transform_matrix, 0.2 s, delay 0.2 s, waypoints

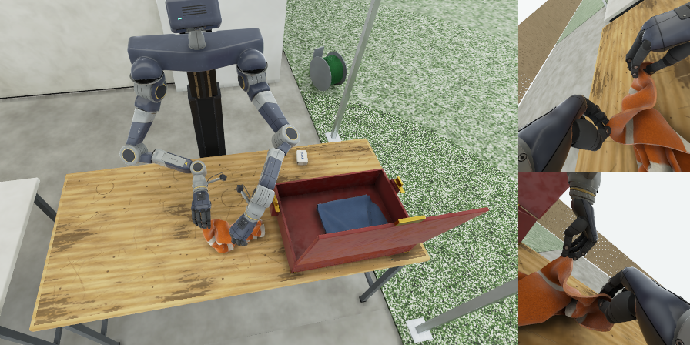R 558 -54 104, 61 -1 -79, 79 -1 61, 0, tips 16 46 121, 19 60 126, 4 57 125, -13 52 122, -28 54 109. L 641 71 119, -3 8 -100, -50 86 9, 0, tips 17 -45 122, 20 -61 126, 5 -57 125, -12 -51 122, -27 -53 110. Base. Camera 1184 10 1262, -59 13 -80, 18 98 3
right matrix: 0.017 0.789 0.614 0.558 1.000 -0.012 -0.012 -0.054 -0.002 0.614 -0.790 0.104; gripper: 0.000; thumb: 0.016 0.046 0.121; index: 0.019 0.060 0.126; middle: 0.004 0.057 0.125; ring: -0.013 0.052 0.122; little: -0.028 0.054 0.109
left matrix: -0.865 -0.500 -0.033 0.641 -0.501 0.862 0.081 0.071 -0.012 0.087 -0.996 0.119; gripper: 0.000; thumb: 0.017 -0.045 0.122; index: 0.020 -0.061 0.126; middle: 0.005 -0.057 0.125; ring: -0.012 -0.051 0.122; little: -0.027 -0.053 0.110
base: 0.000 0.000 0.000

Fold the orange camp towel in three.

right matrix: -0.009 0.812 0.583 0.552 1.000 0.007 0.007 -0.074 0.002 0.583 -0.812 0.144; thumb: 0.021 0.078 0.101; index: 0.019 0.034 0.114; middle: 0.005 0.046 0.120; ring: -0.013 0.053 0.122
left matrix: -0.833 -0.552 -0.029 0.620 -0.553 0.831 0.054 0.064 -0.006 0.060 -0.998 0.154; thumb: 0.021 -0.079 0.101; index: 0.020 -0.034 0.114; middle: 0.005 -0.045 0.119; ring: -0.012 -0.052 0.122; little: -0.027 -0.054 0.110
